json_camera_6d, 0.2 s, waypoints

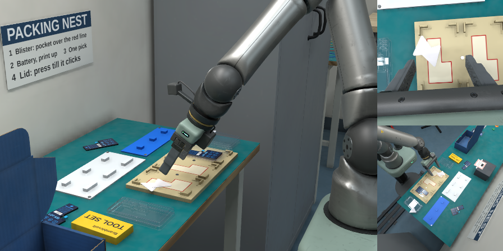R -32 80 1136, -46 74 49, 41 -31 86, 80. Camera 527, 1 -94 -34
{"arm": {"position": [-0.032, 0.080, 1.136], "rotation": [-0.786, -0.596, 0.165, 0.412, -0.306, 0.858], "gripper": 0.080}}

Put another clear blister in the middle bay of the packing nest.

{"arm": {"position": [-0.054, 0.099, 1.091], "rotation": [-0.792, -0.592, 0.153, 0.397, -0.308, 0.864], "gripper": 0.080}}
